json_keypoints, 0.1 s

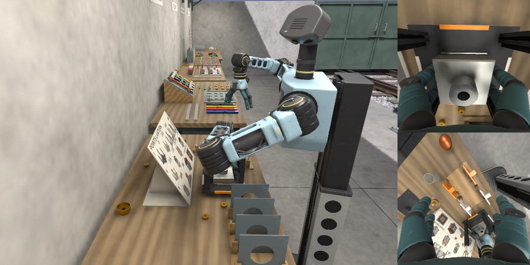R 324 -289 285, 0 0 -100, -93 37 0, 112, tips 19 -66 131, 19 66 131, -19 66 131, -19 -66 131. L 331 22 48, 0 -1 -100, -96 -27 1, 85, tips 19 50 131, 19 -51 131, -19 -51 131, -19 50 132. Base. Camera 145 1013 676, 27 -88 -39, -96 -29 0
{"right": {"points": [324.6, -289.2, 405.0, 385.5, -313.8, 284.9, 263.4, -264.4, 285.0], "thumb": [18.6, -65.9, 131.1], "index": [18.6, 65.7, 131.2], "middle": [-18.6, 65.7, 131.2], "ring": [-18.6, -65.7, 131.2]}, "left": {"points": [331.3, 23.4, 167.7, 280.3, 8.4, 48.0, 381.6, 36.5, 47.4], "thumb": [18.6, 50.5, 131.4], "index": [18.6, -50.8, 131.5], "middle": [-18.6, -51.1, 131.2], "ring": [-18.6, 50.4, 131.6]}, "base": [0.0, 0.0, 0.000]}

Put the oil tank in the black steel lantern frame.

{"right": {"points": [324.8, -289.2, 404.9, 385.7, -313.8, 284.8, 263.6, -264.5, 284.9], "thumb": [18.6, -65.8, 131.2]}, "left": {"points": [331.6, 23.6, 167.6, 278.5, 8.0, 47.9, 383.9, 37.3, 47.3], "thumb": [18.6, 53.5, 131.4], "index": [18.6, -54.0, 131.4], "middle": [-18.6, -54.2, 131.2], "ring": [-18.6, 53.3, 131.6]}}
